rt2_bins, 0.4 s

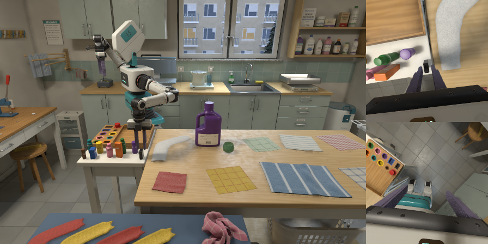R 293 -84 386, 0 0 -100, 0 -100 0, 128. L 266 681 73, 0 0 -100, -85 53 0, 29. Base. Camera 620 1790 681, -46 -81 -37, -87 49 0

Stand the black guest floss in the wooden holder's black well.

0 128 128 128 128 128 128 0 129 127 107 128 128 126 197 128 128 128
